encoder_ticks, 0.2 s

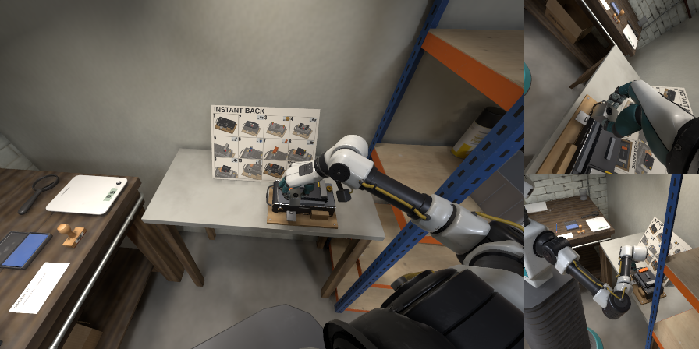R joints -6 63 125 74 -63 -34, 403 -319 1008, 18 -10 -98, 50 87 1, 27, tips 15 26 124, 24 68 125, 6 68 125, -10 43 56, -22 42 51. Torso joints 433. Base. Head -26 46. Camera 64 -41 1537, 63 -30 -72, -44 -90 0
1985,2762,3471,2887,1333,1659,27,15,26,124,24,68,125,6,68,125,-10,43,56,-22,42,51,433,0,0,2048,1754,2568

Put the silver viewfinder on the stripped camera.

1984,2726,3456,2871,1323,1636,12,16,47,118,22,59,123,6,57,122,-10,43,55,-22,42,51,433,0,0,2048,1755,2568
